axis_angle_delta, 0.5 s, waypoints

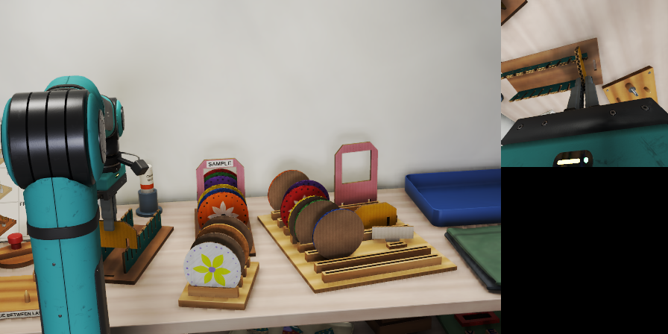R 602 19 115, 0 0 -100, -97 25 0, 5. Camera -861 -190 716, 95 -6 -32, -7 -100 -3

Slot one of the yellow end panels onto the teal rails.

position: 0.1 0.0 -2.2; gripper: 0.0
